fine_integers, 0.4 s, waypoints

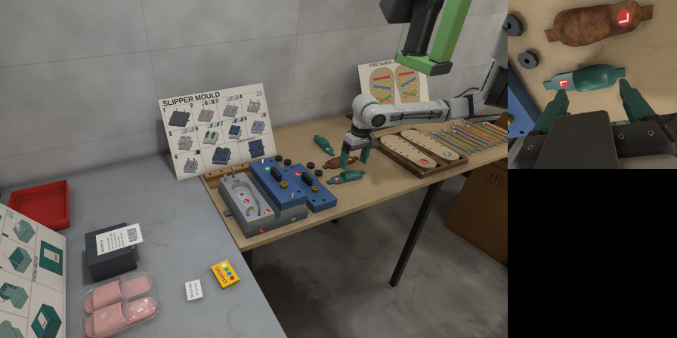R 714 30 38, 0 0 -100, 3 -100 0, 83. Base. Camera -56 762 717, 75 -32 -58, -39 -92 1
71447,3018,3848,-31408,-530,-54,8296,0,0,0

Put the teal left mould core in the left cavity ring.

71324,2980,-986,-31416,-551,-6,8296,-5,-1,0
